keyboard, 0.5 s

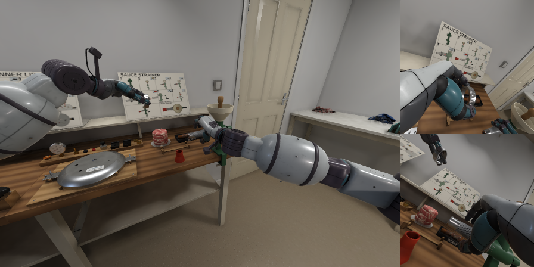R -3 268 635, -32 64 70, -30 -77 56, 60, tips 21 17 153, 30 98 155, 5 98 155. L -244 96 602, 78 51 37, 42 0 -91, 52, tips 21 -20 153, 30 -94 155, 6 -93 154. Base. Head -4 23. Camera 1264, 0 39 92, 100 0 0

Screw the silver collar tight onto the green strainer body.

R> d31 r23 s40 k1 q1 j2 L> d31 f36 w2 k10 l4 x15
